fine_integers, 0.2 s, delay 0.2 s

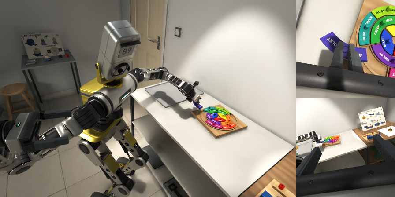R 162 -398 451, 73 68 -7, 68 -73 3, 110. L 440 451 96, 37 55 -75, 83 -56 0, 11. Base. Camera 517 -623 786, -34 76 -55, 91 42 3
16211,-39831,45132,-18530,-7577,-17471,11000,43996,45120,9646,-23530,-12414,-8888,1058,0,0,0

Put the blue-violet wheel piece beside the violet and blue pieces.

16198,-39802,45137,-18528,-7577,-17471,11000,50090,39513,8940,-26356,-8084,-9993,40,8,-12,-3
